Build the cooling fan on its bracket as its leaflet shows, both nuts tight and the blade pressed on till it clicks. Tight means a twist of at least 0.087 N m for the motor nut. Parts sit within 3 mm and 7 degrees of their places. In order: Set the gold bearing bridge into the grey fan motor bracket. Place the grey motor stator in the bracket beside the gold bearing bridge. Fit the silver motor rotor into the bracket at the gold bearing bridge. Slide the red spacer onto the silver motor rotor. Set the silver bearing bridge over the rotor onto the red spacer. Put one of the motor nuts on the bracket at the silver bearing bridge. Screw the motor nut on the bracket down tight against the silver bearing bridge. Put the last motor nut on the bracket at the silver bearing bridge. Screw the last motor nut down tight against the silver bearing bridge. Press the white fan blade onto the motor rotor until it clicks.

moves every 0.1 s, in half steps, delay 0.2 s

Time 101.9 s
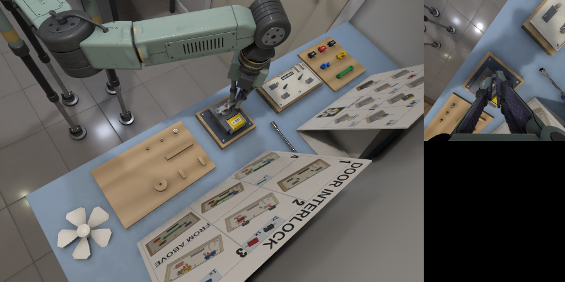C564 R536640349500600500594500466006e448597341

R501500502500612500500
R501500502500610500500
R500500500500612500500
R500500500502612499500
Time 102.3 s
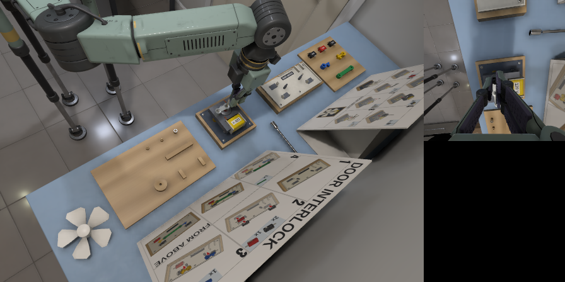C564 R537640349500600500541500409006e448595342

R500500500502610499500
R500500500500612500500
R500500500500612500500
R500500500500612500500
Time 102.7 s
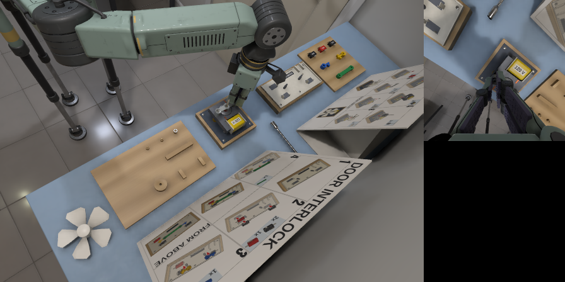C564 R537640349500600500462500407006e448592343

R500500500500610500500
R499500498500614500500
R499500498500614500500
R499500498500612500500
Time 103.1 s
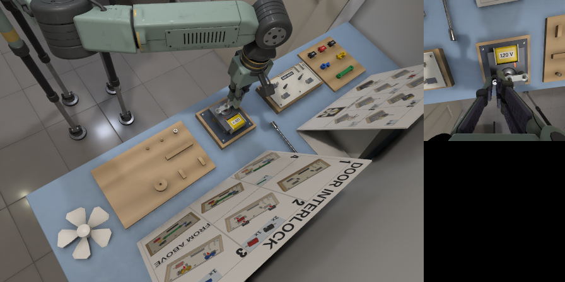C564 R537640349500600500407500462006e448589344

R499500498500612500500e496498498
R499500498500612500500e496506495
R499500498500614500500
R497500500500604500500
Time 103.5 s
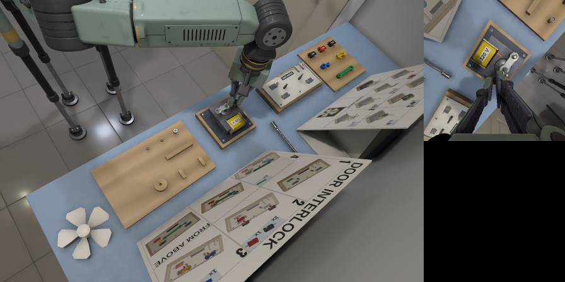C564 R537640348500600500409500540006e447587345

R498500501499570498500
hold
R500500500
hold
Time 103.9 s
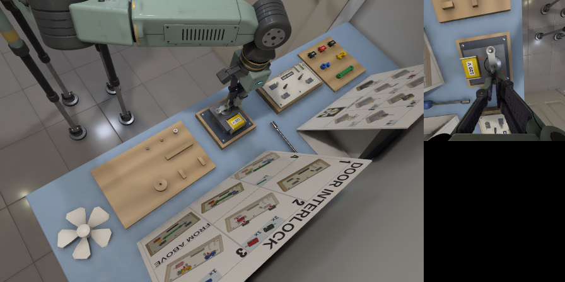C564 R537640348500600500456500590006e447586345

R500500500501500502510
R500500500501500502506
hold
hold
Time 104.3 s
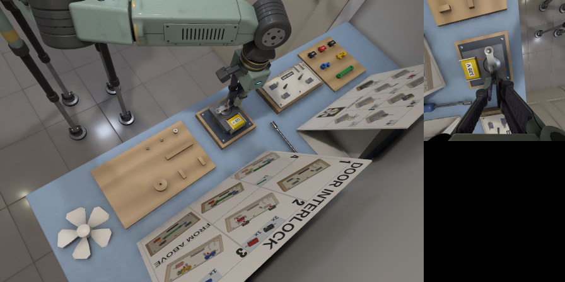C564 R537640348500600500458500591009e447586345

R500500500
R500494500
R500486500500492500500
R501486502500454500500
R503494503500410500500
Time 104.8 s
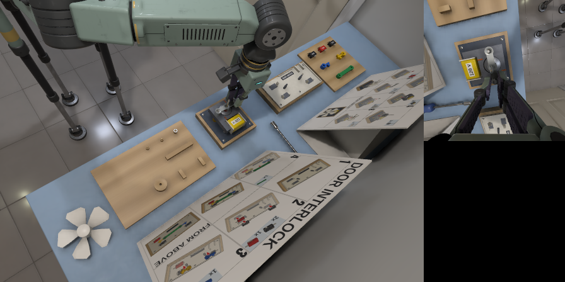C564 R537640348500600500457500590012e447586345

R504502502500388500500
R504502502500386500500
R503500503500384500500
R500498503500386500500
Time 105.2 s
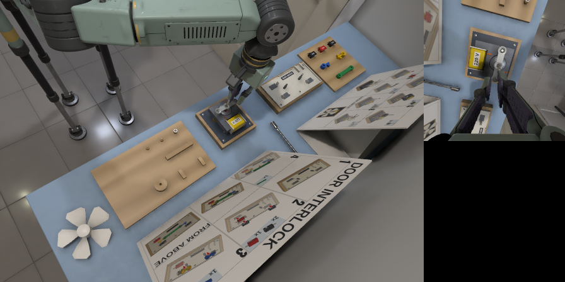C564 R537638349500600500418500557012e448587345

R498500501500384500500
R500502500500382500500
R500500500500384500500
R498500501500382500500
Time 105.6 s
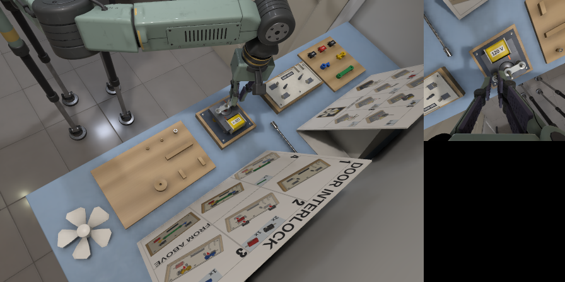C564 R537638349500600500403500477012e448590344

R498500501500384500500
R498500501500384500500
R498500501500382500500
R500500500500384500500
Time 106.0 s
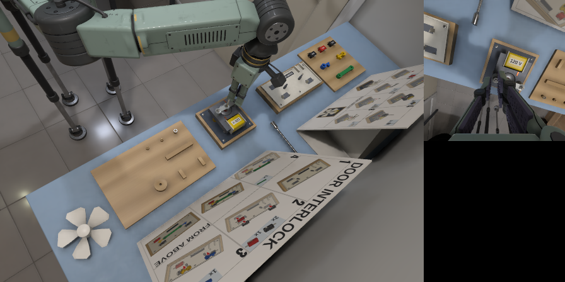C564 R537638349500600500452500412012e448593343

R500502500500384500500
R500500500500386500500
R499500498500386500500
R497500497500384500500
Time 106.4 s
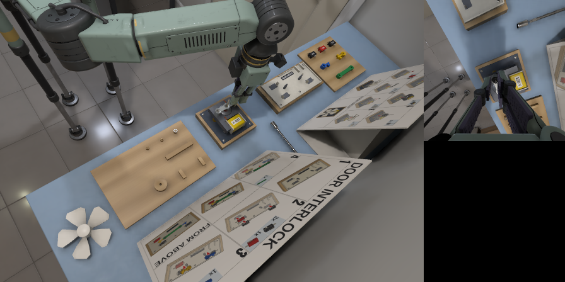C564 R537638349500600500534500406012e449595342

R497500497498384501500
R497502497498392501500
R499510498500432500500
R499516498
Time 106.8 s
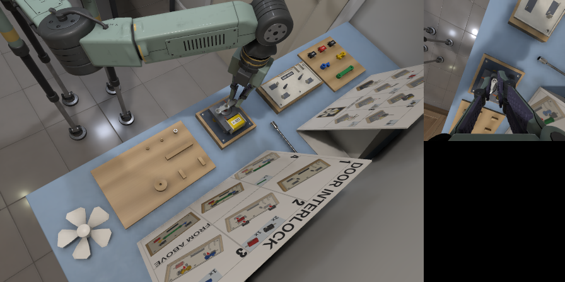C564 R537638349500600500593500462012e449597342

R500512500500496500500
hold
hold
R500502500500500500488
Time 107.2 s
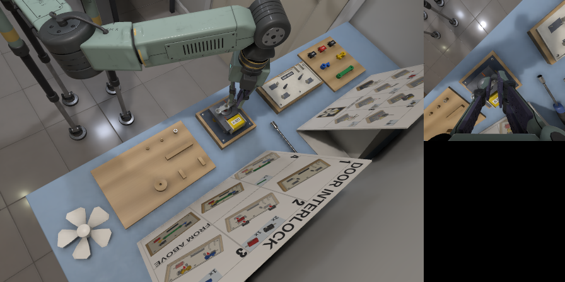C564 R536640349500600500600500492012e449599341

hold
hold
R500502500
hold
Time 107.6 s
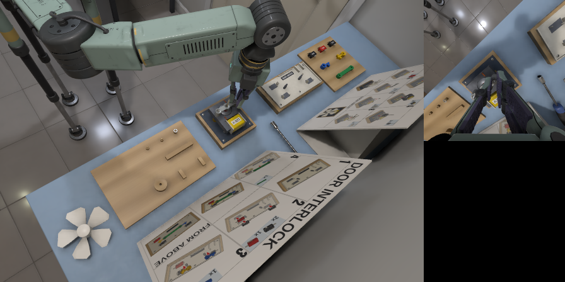C564 R536640349500600500600500492008e449599341

hold
hold
hold
R500502500500508500500
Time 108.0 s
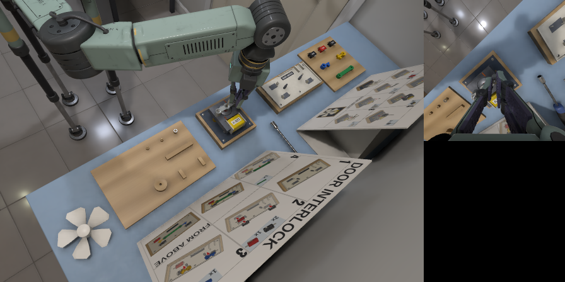C564 R536640349500600500600500492007e449599341

R500502500500546500500
R500502500500586500500
R500502503500610500500
R501502502500614500500
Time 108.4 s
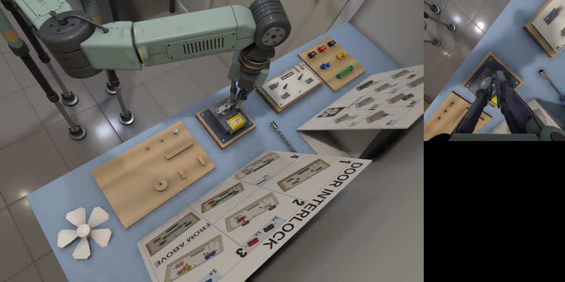C564 R536640349500600500596500471006e449598341

R501502502500612500500
R501502502500612500500
R500502500500612500500
R500502500502616499500e499498498
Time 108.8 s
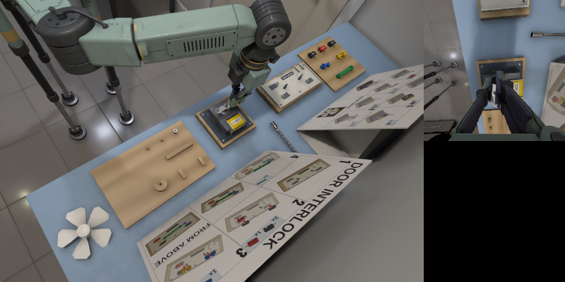C564 R537640349500600500546500411006e448597342

R500502500502614499500
R500502500500612500500
R500502500500614500500
R500502500500612500500
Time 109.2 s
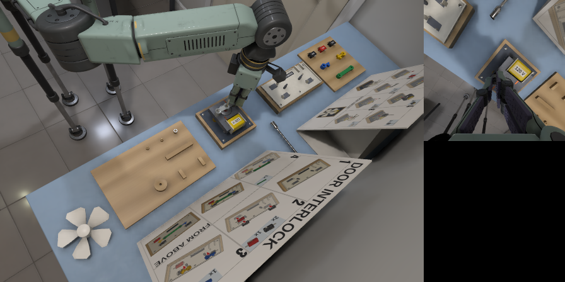C564 R537640349500600500465500406006e448595342

R500502500500614500500
R500502500502612499500
R499502498502614499500
R499502498500608500500
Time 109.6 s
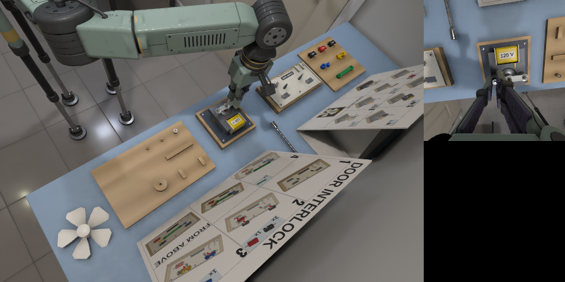C564 R537640349500600500408499460006e448592343

R499502498500570500500
R500502500500528500500
R500502500500506500500
hold
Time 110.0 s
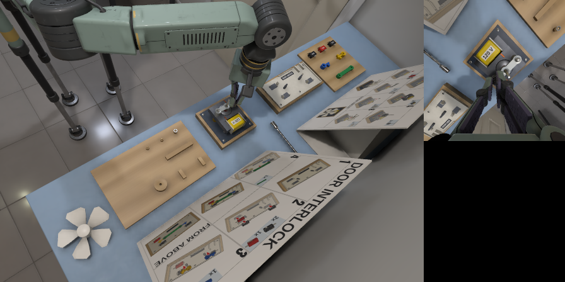C564 R537640348500600500402500519006e447590343

hold
R500502500500546500500
R499502498500586500500
R499502498500570500500
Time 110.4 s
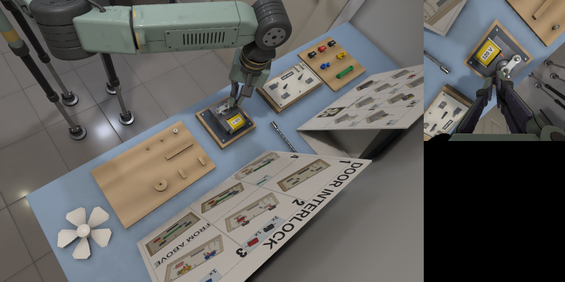C564 R537640348500600500403500523006e447590344

hold
hold
hold
R500502500500502500510
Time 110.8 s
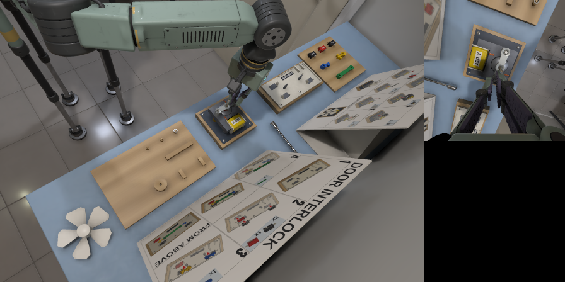C564 R537640348500600500418500558007e447588344

R500502500500502500506
hold
hold
hold
hold
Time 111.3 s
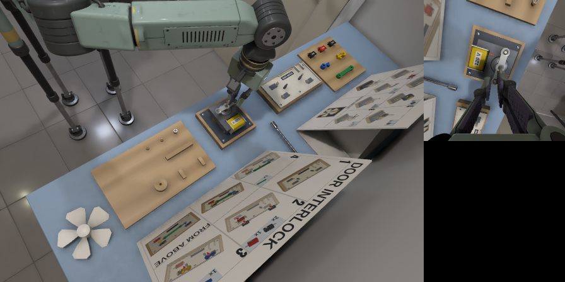C564 R537640348500600500419500559013e447588344

R500488500
R500472500500498500507
R498452501500492500500
R494446499500484500500
R484454493500472500500
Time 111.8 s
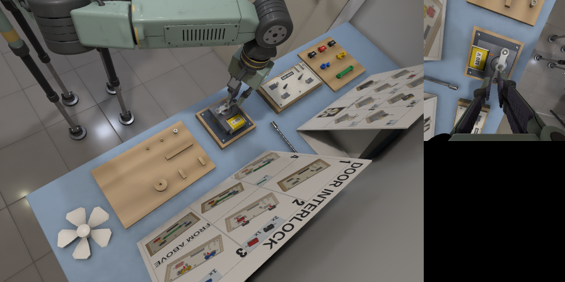C564 R537637348500600500419500559014e447587345

R473470486499464498500
R461482480499462498500
R452492475500462500500
R446498474500462500500
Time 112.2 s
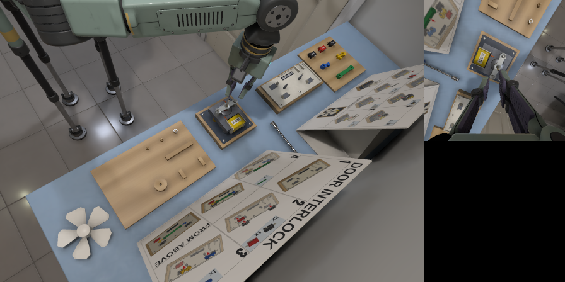C564 R534628347501600499410501543020e444583345

R445504473500460500500
R446508474500462500500
R449512474500462500500
R446514474498462501500
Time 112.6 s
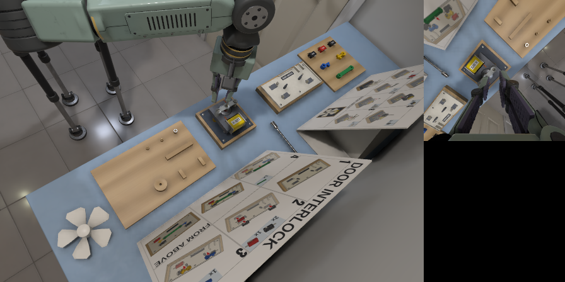C564 R523627341502600499401502516020e433583338

R446514474500462503500
R446518474500462503500
R449522474500460503500
R450526476501460502500
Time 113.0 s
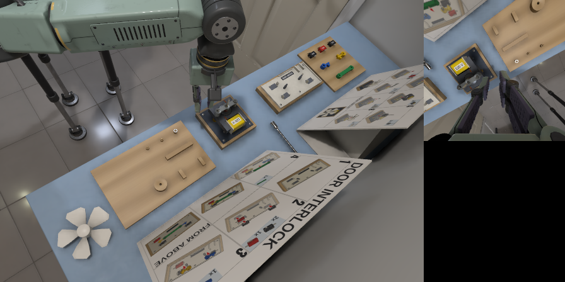C564 R512630336502600499401502488020e422584333

R454528478503462503500
R461534480503462503500e465532482
R472538487500464503500e475534484
R481542492500468503500
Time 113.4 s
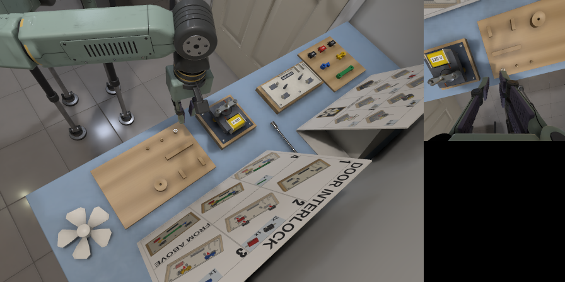C564 R501635331501600500408501460020e411589328

R492538496500476500500
R499528498
R500518500
R500510500
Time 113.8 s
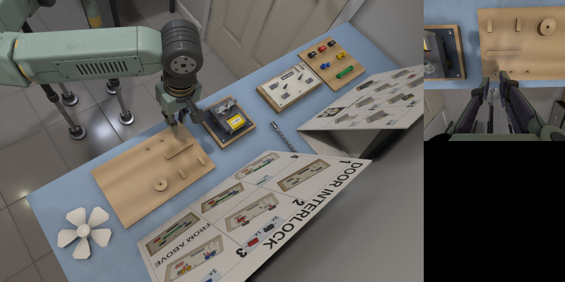C564 R497643329500600500419500441020e408595325

hold
R500500500
hold
hold
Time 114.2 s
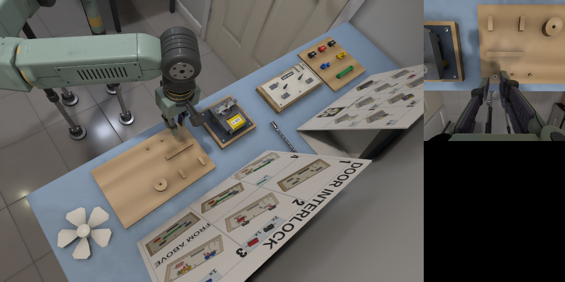C564 R497646329501600500420500440020e407596325

R500514500501500502497
R500528500
R500532500
R500526500
R500520500
R500514500
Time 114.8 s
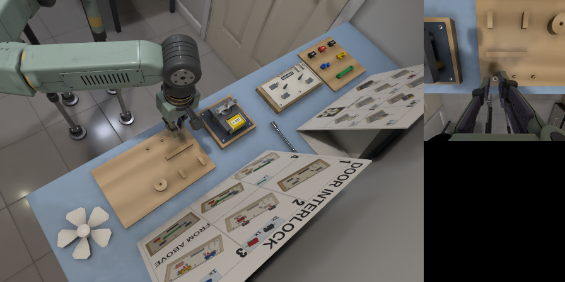C564 R497650329500600501420500440017e407598324

hold
hold
hold
hold
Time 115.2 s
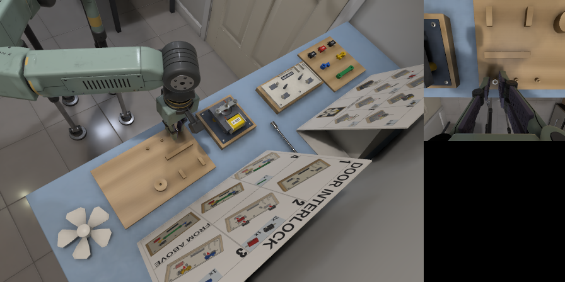C564 R497653329500600500420500440017e407599324

hold
R500500500500498500483
hold
hold
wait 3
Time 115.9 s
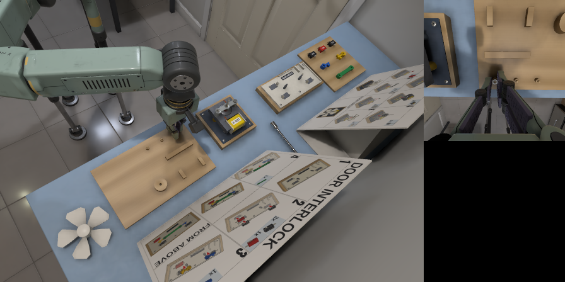C564 R497653329500600500421500439008e407599324

hold
hold
hold
hold
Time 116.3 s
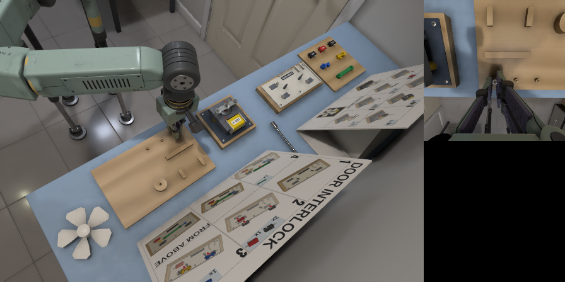C564 R497653329500600500420500439007e407600324

R500488500
R501472502
R509456505499486498500
R519448508500472500500
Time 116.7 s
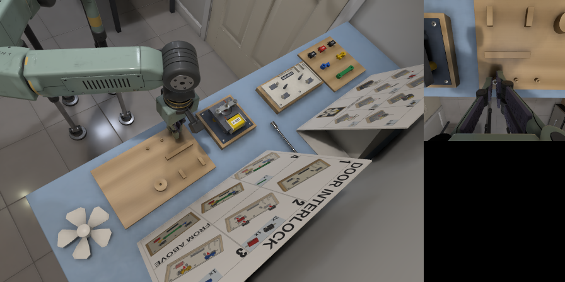C564 R497653329500600500420500439006e407599324

R532446511498466501500
R544450516500466500500
R553452521500464500500
R556454522500464500500
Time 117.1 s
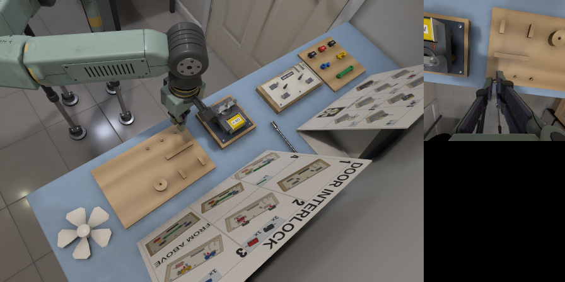C564 R501642330500600500431500428006e411595326

R556458522499466498500
R557462523499466498500
R556470522500466500500
R553480521500466500500
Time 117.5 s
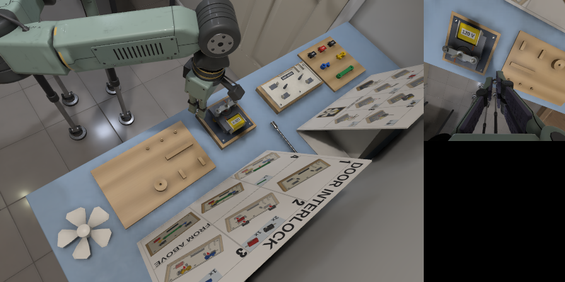C564 R512633335500600500452500412006e424592330

R544496516499464498500
R529512510499466498500
R515528506500476500500
R505536503500490500500
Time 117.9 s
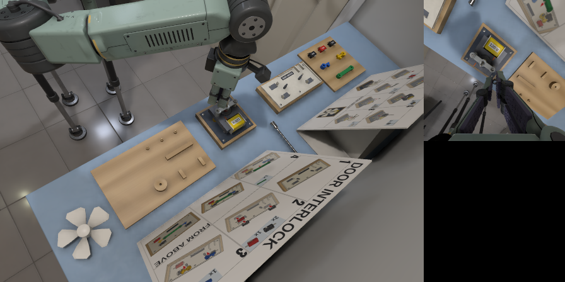C564 R523628339500600500475500403006e436591336

R500530500
R499518498
R500508500
hold
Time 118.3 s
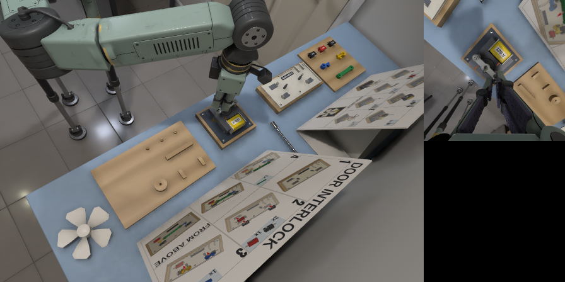C564 R525634340500600500486500401006e437594335

R500500500500498500500
hold
hold
hold
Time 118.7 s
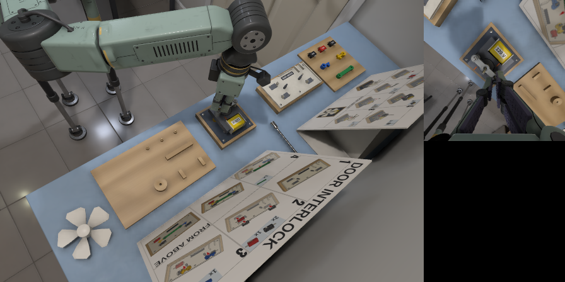C564 R525635340500600500486500401006e437595335

R500508500
R500514500
R500514500
R500512500
R500510500
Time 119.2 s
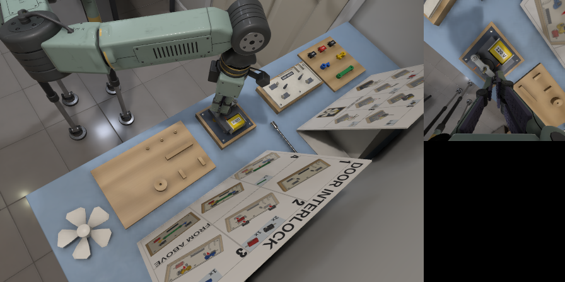C564 R525637340500600500487500401006e437595335

R500510500
R500506500
hold
hold
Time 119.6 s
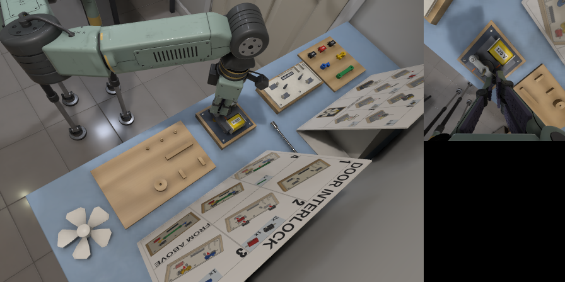C564 R525639340500600500487500401006e437596334

R500504500500542500500
R500504500500582500500
R500504500500600500500
R500504500500604500500
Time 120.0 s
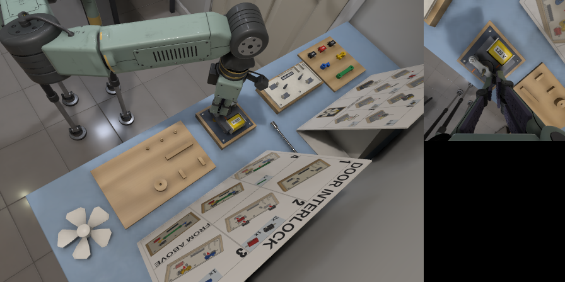C564 R525639340500600500476500403006e436596334

R502504499500604500500
R502504499500606500500
R500504500500604500500e500490503
R499504498500604500500
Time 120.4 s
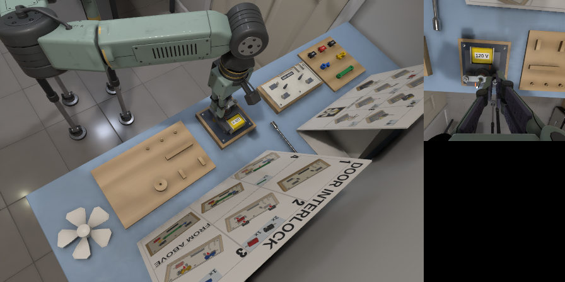C564 R525639340500600500418500443006e436593335

R499504498500602500500
R499504498501604502500
R499502498501604502500
R499502498500604500500
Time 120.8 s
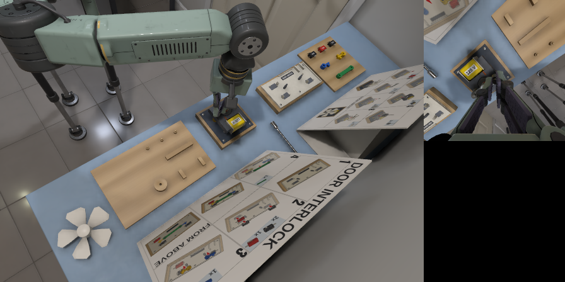C564 R525639340500600499401500513006e435590336

R499502498500604500500
R499502498500596500500
R499502498500564500500
hold
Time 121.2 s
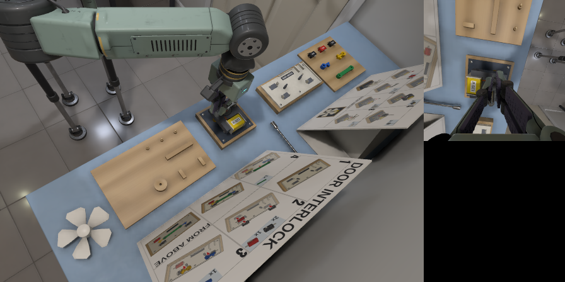C564 R525639339500600500436500576006e435586337

R500502500
hold
R500502500500500500510
R500502500500500500506
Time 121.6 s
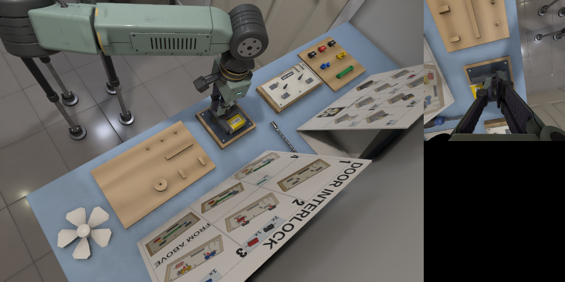C564 R525639339500600500460500592006e435585338

R500502500500498500500
hold
R500498500
R500492500
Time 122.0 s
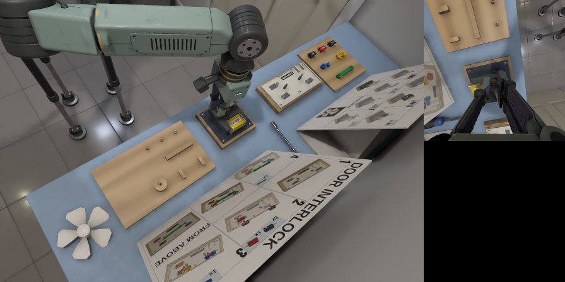C564 R525639339500600500460500591012e435585338

R500486500500492500500
R500488500500456500500
R499496498500414500500
R499502498500394500500
